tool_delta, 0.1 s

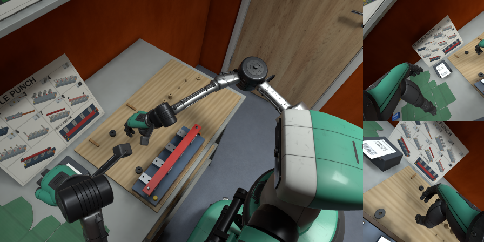R -91 859 499, 1 100 0, -90 1 44, 41, tips 15 19 124, 24 75 125, 6 75 126, -10 40 66, -21 39 60. L -188 593 192, 0 100 0, 83 0 -56, 96, tips 15 12 123, 21 -106 124, 4 -106 125, -13 -107 122, -28 -104 102. Base. Camera 1813, 7 83 56, 100 -8 0

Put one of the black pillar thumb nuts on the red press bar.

R498562518499500494500t500500500i500500500m500500500r500500500l500500500 L500500500 B500500500
